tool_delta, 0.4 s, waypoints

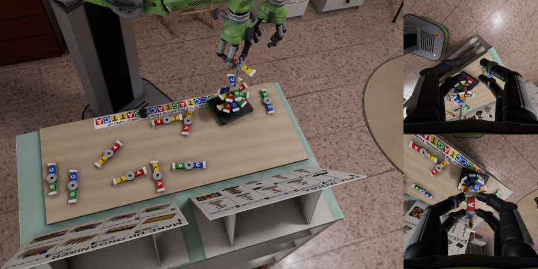R 144 810 734, 4 100 -8, 64 4 76, 18, tips 18 -16 146, 18 18 146, -18 17 146, -18 -17 146. L 270 871 888, -2 100 -4, 92 0 -38, 32, tips 18 24 146, 18 -24 146, -18 -24 147, -18 24 147. Base. Camera 1063, 5 87 50, 100 -6 0

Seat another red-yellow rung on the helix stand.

R506502571500498500485t500514494i499479492m499479491r499522491 L500500500500500500501t500499500i500500500m500500500r500500500 B500500500
